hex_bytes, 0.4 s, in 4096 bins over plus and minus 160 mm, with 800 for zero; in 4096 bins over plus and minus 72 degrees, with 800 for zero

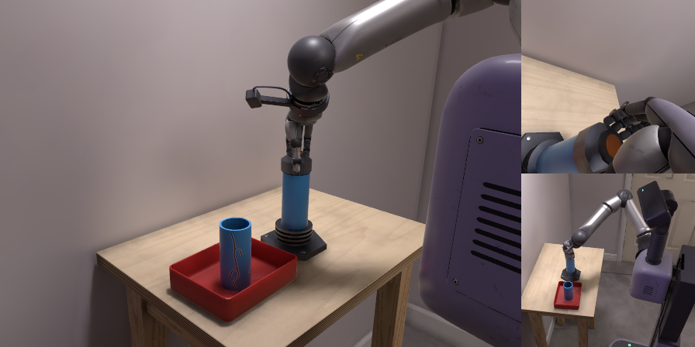R 62 218 735, 1 100 0, 1 0 100, 63, tips 13 1 105, 18 77 105, 4 77 105, -11 77 102. Base. Camera 380, 0 31 95, 100 -1 0

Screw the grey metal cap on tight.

7F07D97FE80280430C379800800800800800800800800800800800800800800800
